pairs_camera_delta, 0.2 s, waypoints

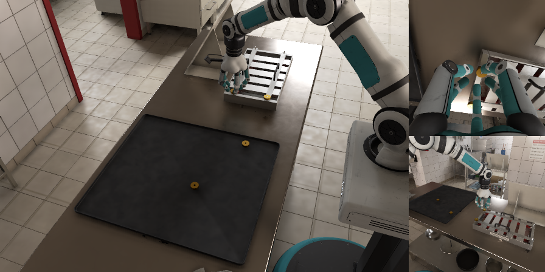R 114 -197 1422, 4 72 69, 87 -36 33, 34, tips 0 -25 146, 24 -8 146, 15 20 146, -15 20 146, -24 -8 146. Base. Camera 933, -4 -72 -69

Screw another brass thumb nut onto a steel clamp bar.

position x=-12 y=+21 z=-26 rotation rx=-0.3 ry=-5.0 rz=-4.9 grip=+1 thumb thumb_x=+0 thumb_y=+0 thumb_z=+0 index index_x=+0 index_y=+0 index_z=+0 middle middle_x=+0 middle_y=+0 middle_z=+0 ring ring_x=+0 ring_y=+0 ring_z=+0 little little_x=+0 little_y=-1 little_z=+1 | base forward=+0 left=+0 turn_left=+0.0
